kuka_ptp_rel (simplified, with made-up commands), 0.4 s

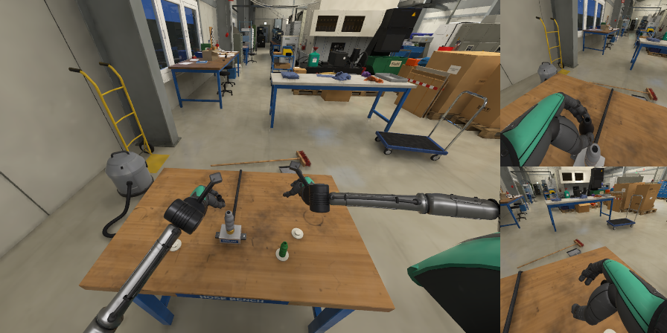R joints 57 75 -86 117 11 -61 148, 500 -324 933, 54 29 -79, 47 -88 0, 45, tips 15 17 124, 24 77 126, 6 77 125, -10 40 66, -22 39 60. L joints 23 13 -44 106 -2 -67 86, 506 -49 959, 24 -58 -78, -93 -38 0, 24, tips 15 -26 124, 24 -63 125, 6 -67 125, -11 -43 56, -22 -42 51. Torso joints 345. Camera 100 -27 1415, 75 -25 -61, -30 -95 1

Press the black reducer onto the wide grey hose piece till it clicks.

L: PTP_REL {A1 -1.85, A2 -1.57, A3 -1.77, A4 0.85, A5 -2.89, A6 -1.00, A7 1.61}
L: GRIP(9.4)
